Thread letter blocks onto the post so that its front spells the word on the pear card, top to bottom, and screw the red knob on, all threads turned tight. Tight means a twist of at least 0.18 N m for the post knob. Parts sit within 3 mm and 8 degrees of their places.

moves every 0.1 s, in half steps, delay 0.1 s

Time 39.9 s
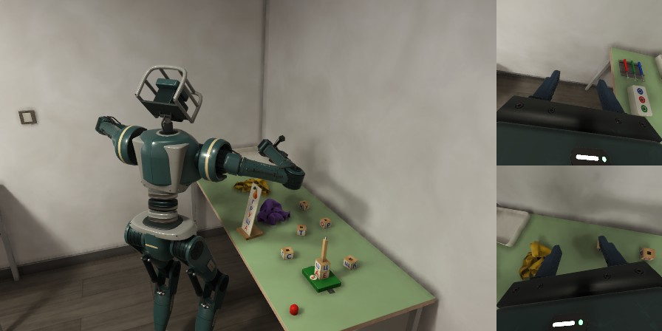C523 R553679688552559561576501435070e550655584 L365699765474557578595500532070e319635693

hold
R510522500500504500500
R521548502500508500500
R532576504502512499500
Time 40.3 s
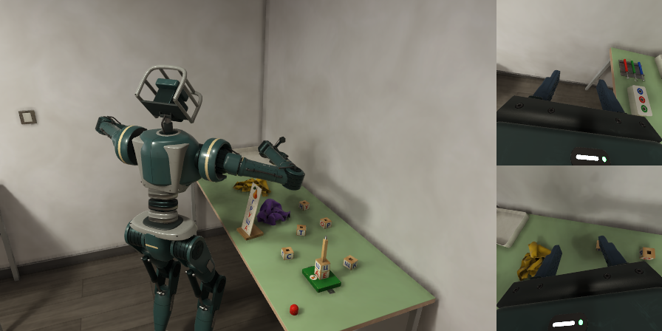C523 R554683688553559560575501433070e550656584 L365699765474557578595500532070e319635693

R540588504502514499500
R531574502500512500500
R520548500499508498500
R513534501499506498500
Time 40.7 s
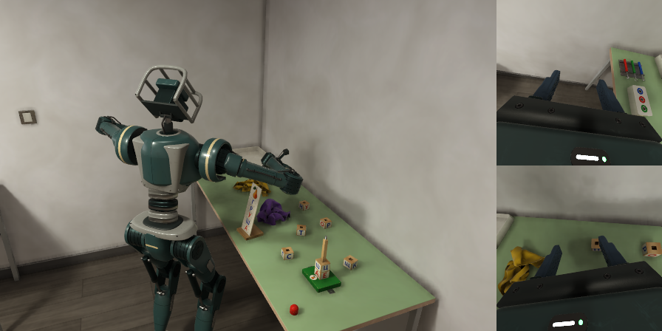C523 R561699689559559555568501427070e549662586 L366699765474557578595500532070e319635693

R513532501500506500500e500500510
R514534502500506500500e509474516
R514532502502506499500e515450524
R514534502e514442530
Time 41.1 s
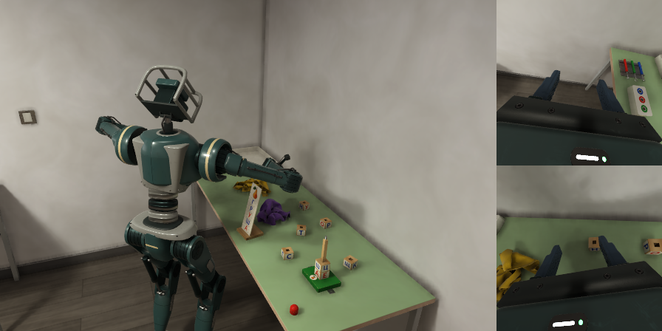C523 R564706690562558553565500424070e549661588 L365699765474557578595500532070e319635693

R514536500500506500500e510446537
R514540500498506501500e506450543
R516538498498506501500e501456546
R516538498500506500500e498462546
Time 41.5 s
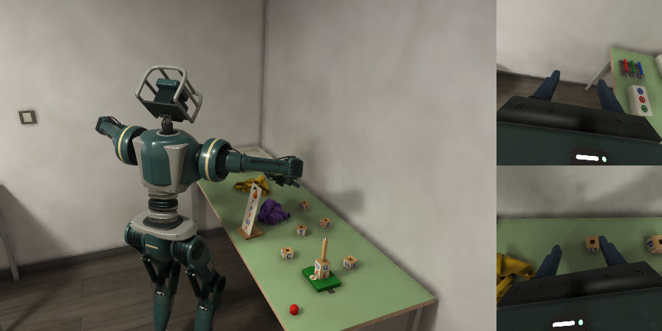C523 R567714690564558551562500421070e551649596 L365699765474557578595500532070e319635693

R514540500500506500500e495472548
R521556502498508501500e488484563
R533578501499514498500e481504573
R534580500499514498500e480524561
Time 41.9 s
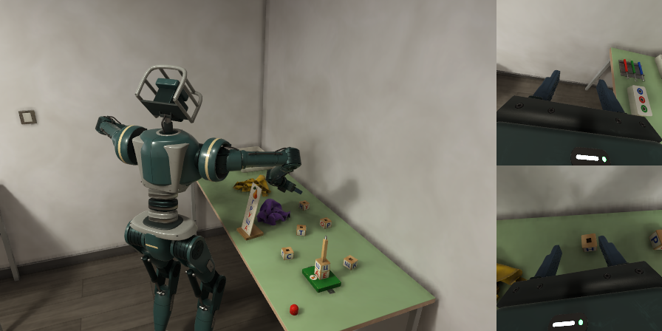C523 R572724691567558547557500418070e550643607 L365698765474557578595500532070e319635693

R524566500500510500500e483532539
R514538500500506500500e489522523
hold
hold
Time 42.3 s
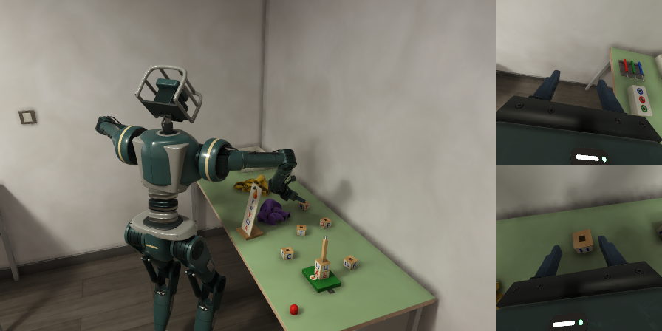C523 R577736691570557542551500414070e546648617 L366699765474557578595500532070e319635693

R500504500
R513518505
R528536512
R537548518
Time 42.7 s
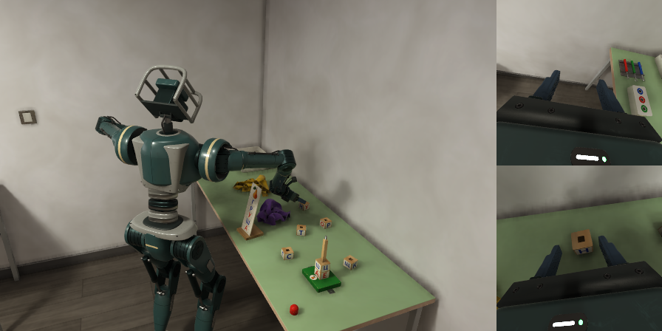C523 R579739692570557542551500414070e545650618 L365699765474557578595500532070e319635693

R541552520
R533542516
R524528510500500500469
R513514505
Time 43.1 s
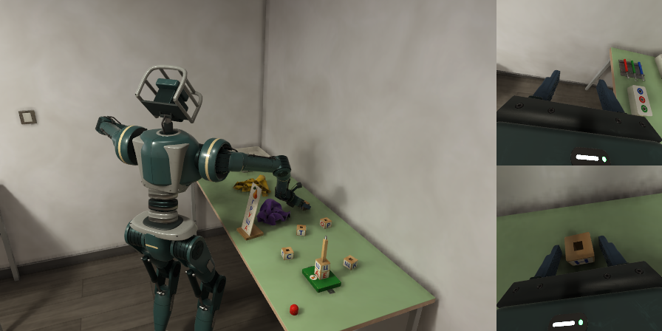C523 R587748696570557542551500414070e541659624 L365699765474557578595500532070e319635693

R504506502
R500502500
hold
hold
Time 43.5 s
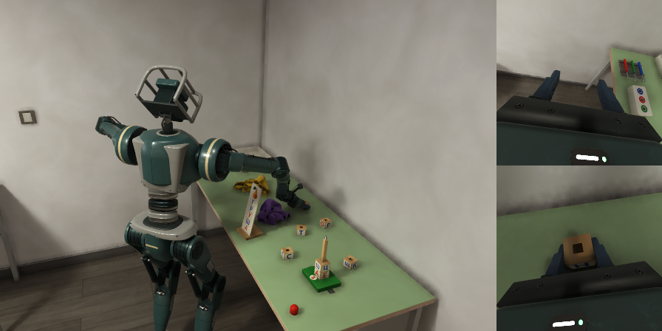C523 R588750696570557542551500414045e539661625 L365699765474557578595500532070e319635693

hold
R499502498500500500494
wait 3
R500472497500502500500
R500440493500504500500
R500414480500514500500
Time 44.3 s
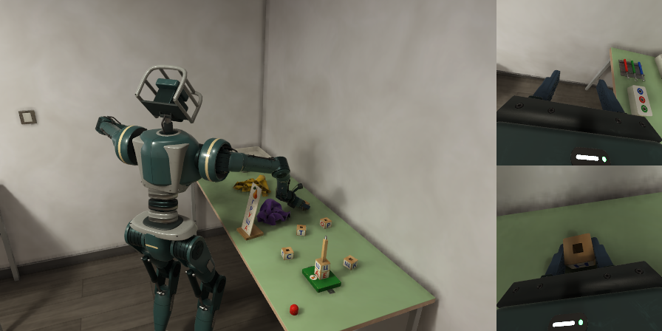C523 R588748695571557542551500414044e540660624 L365699765474557578595500532070e319635693

R498410460500526500500
R496408436500540500500
R494412419500550500500e519448464
R491412405500560500500e514450465
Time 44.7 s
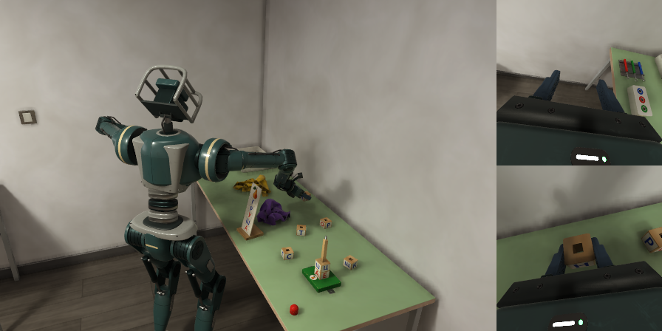C523 R587729687577557528534500406044e547647615 L365699765474557578595500532070e319635693

R490414397500566500500e513460466
R489414392497568500500
R487420396497564500500
R488434415499552498500
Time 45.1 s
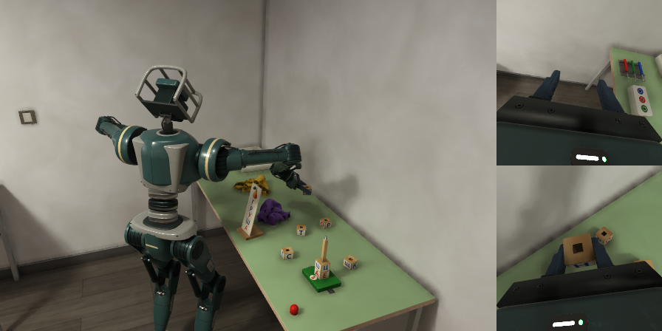C523 R585710665581558491489500401044e550638607 L365699765474557578595500532070e319635693

R491454440499538498500
R495474469500522500500
R499490491500508500500
hold
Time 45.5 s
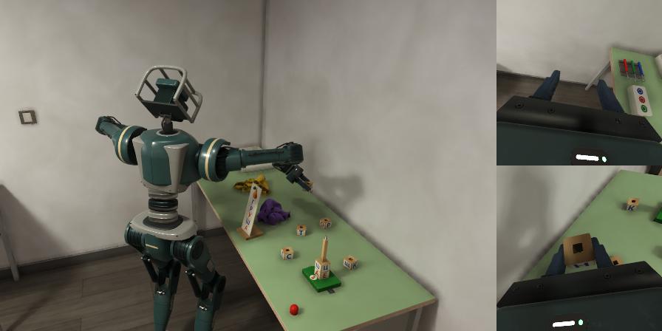C523 R583700652575558468461500408044e551635602 L365699765474557578595500532070e319635693

hold
B500500499
B502501494
B505504484
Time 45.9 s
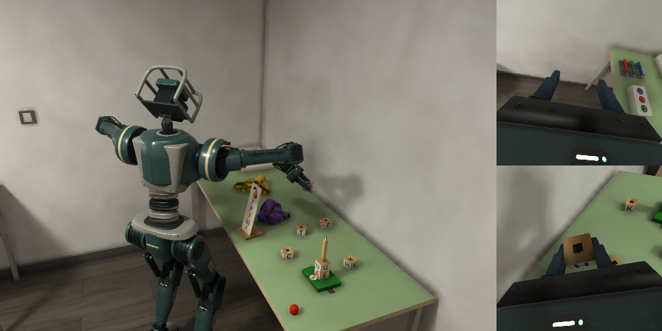C523 R584699651575557467460500408044e551635602 L366699765474557578595500531070e319635693

B508507472
B511509461
B515512452
B518514443
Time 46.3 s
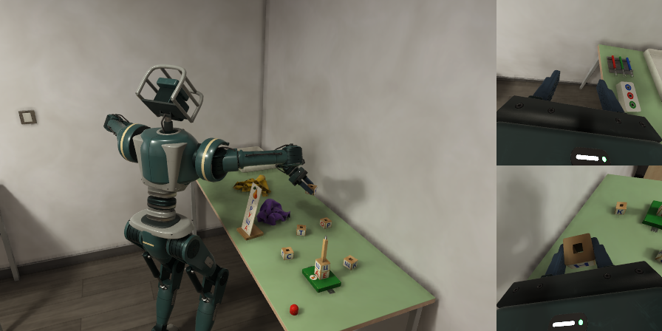C523 R586699640572557461452500412044e549635595 L380699774482557580597500522070e326635704

B520515435
B522516430
B523517426
B523517423
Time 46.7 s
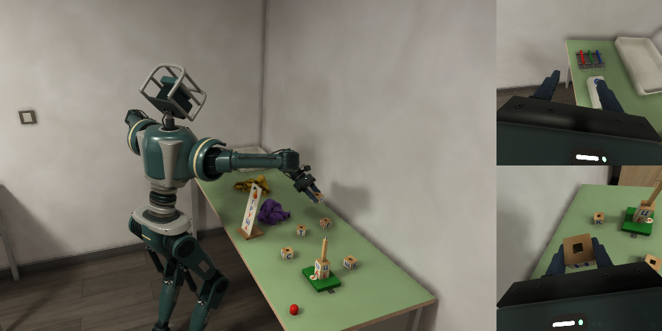C523 R589699616562558447435500424044e544635581 L414699789498557582600500502070e345635730

B524517423
B524517423
B523516426
B521515431
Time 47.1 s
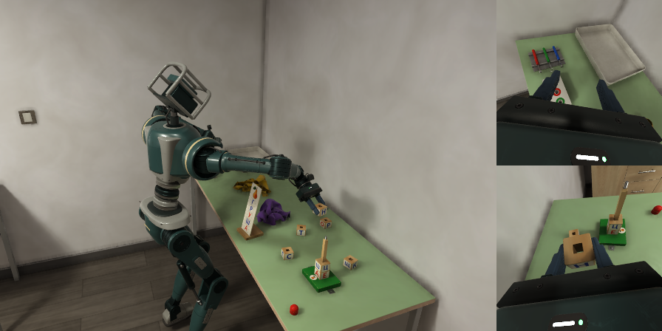C523 R586699588548557434419500441044e534635564 L456699797517557580598500479070e376635756

B519514438
B516513446
B514511454
B511509463
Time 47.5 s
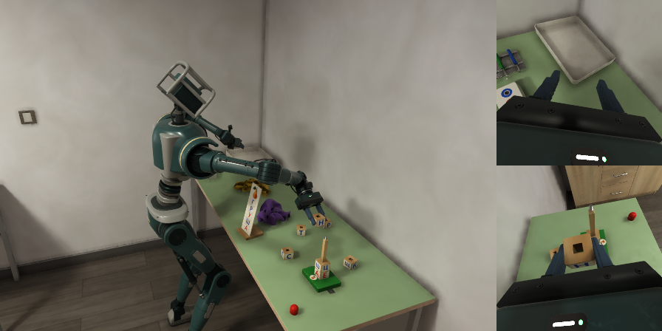C523 R579699567535558426410500457044e523635552 L489699797531557576592500462070e404635771

B507506474
B504503487
hold
hold
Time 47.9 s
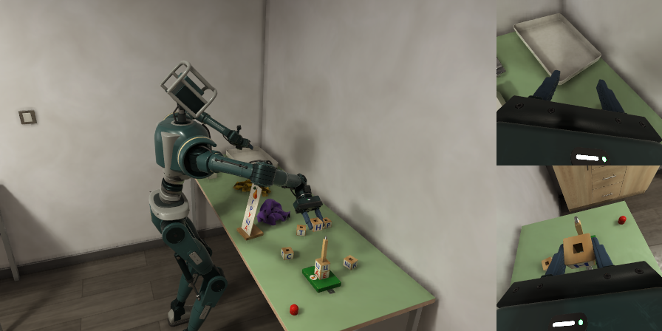C523 R575699560530557424407500463044e517635548 L502699795536557574590500455070e418635776

hold
hold
hold
R506486484501500502500
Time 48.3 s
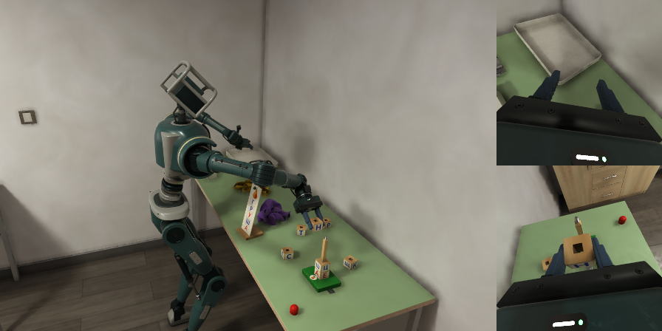C523 R576699560530557424407500463044e517635548 L501699795536557574590500456070e417635776

R513470464503500500500
R521464443504500502500
R523468432504502502500
R522486435
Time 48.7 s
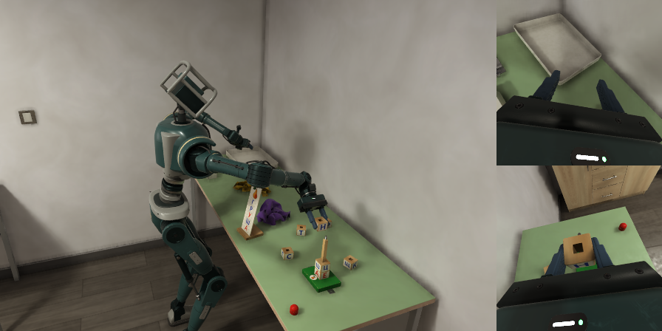C523 R579694551529560425407499463044e514634544 L501699795536557574590500455070e417635776

R519506444
R511524467
R503534488
R500536500
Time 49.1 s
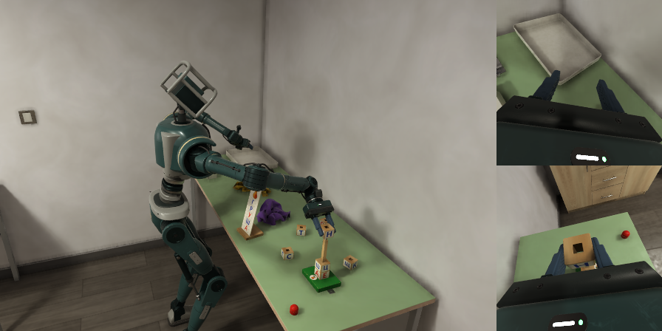C523 R582696541529560425407499464044e510635540 L501699795536557574590500455070e417635776

R501538502
R501546502e512510513
R498562504e516510518
R498576504
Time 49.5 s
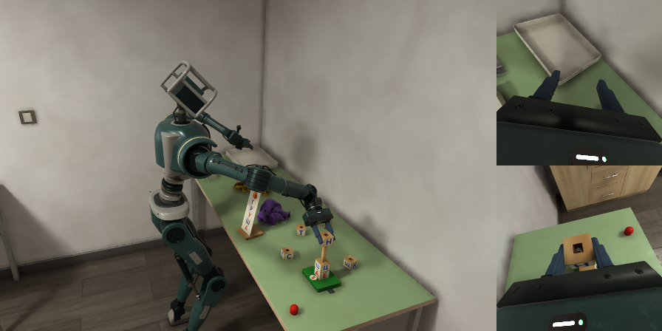C523 R583705541529560425407499464044e513637542 L501699795536557574590500455070e417635776

R498586504
R498576504
R498558504
R498538504
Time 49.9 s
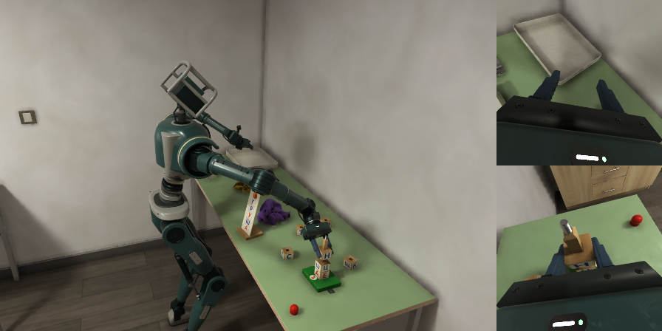C523 R583722541529559425407499464044e517643547 L501699795536557574590500455070e417635776

R498524504500498500526
R498512504
R498504501
R500502500
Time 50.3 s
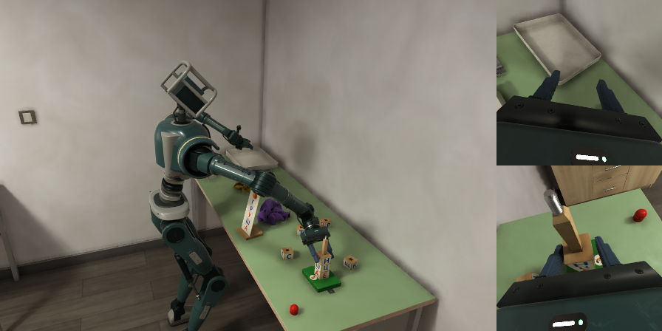C523 R582726542530559425407500463063e518646550 L501699795536557574590500455070e417635776

hold
hold
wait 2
R492488523
R483478549
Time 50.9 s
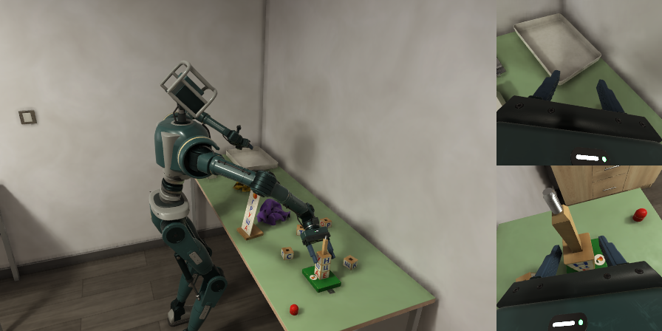C523 R582726542530559425407499463070e518646550 L501699795536557574590500455070e417635776

R485470572503492500500
R494468585503484500500e508478511
R506472591503472500500e510480515
R520476597504462502500e512482516
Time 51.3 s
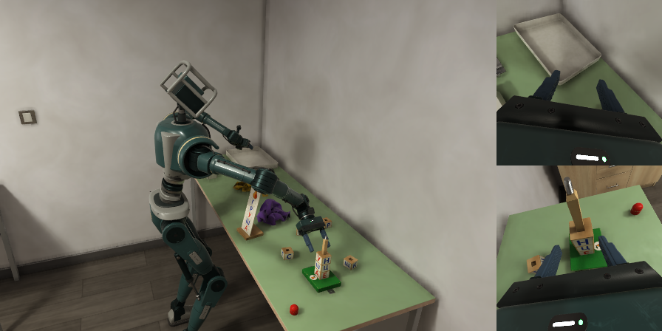C523 R580720556534561428410500457070e519643551 L501699795536557574590500456070e418635776

R533480602505450504500e512484516
R542480607505442504500
R545486611505440504500
R545492611505440507500
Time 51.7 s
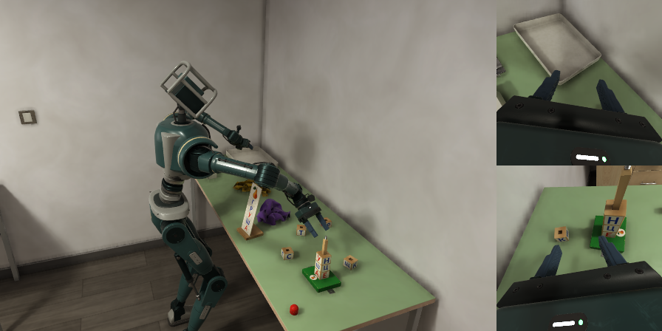C523 R586716578556564446431500428070e521639554 L501699795536557574590500455070e417635776

R540498611505438507500
R538504613503438505500e512494523
R534512613502438503500e516498533
R530522614502440503500e518504539
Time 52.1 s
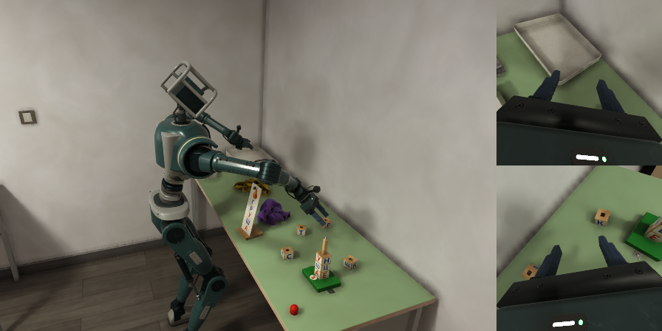C523 R595715603570567478470500405070e524638559 L501699795536557574590500456070e417635776

R524536616501440504500
R520548618501438504500e516536547
R513562611501444502500
R505570600502450499500
